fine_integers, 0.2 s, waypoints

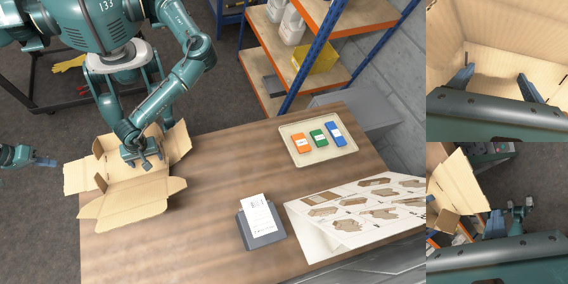R 417 -278 873, -1 51 -86, -14 -85 -50, 0. L 494 41 865, 1 0 -100, 3 -100 0, 88. Base. Camera 849 170 1623, -43 15 -89, 28 96 2
41717,-27754,87346,-26030,1751,558,0,49411,4112,86472,31408,430,162,8827,0,0,0

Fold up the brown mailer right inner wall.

41895,-27710,87254,-26056,1812,672,31,49327,4184,84891,31393,427,70,8827,-4,-3,-1
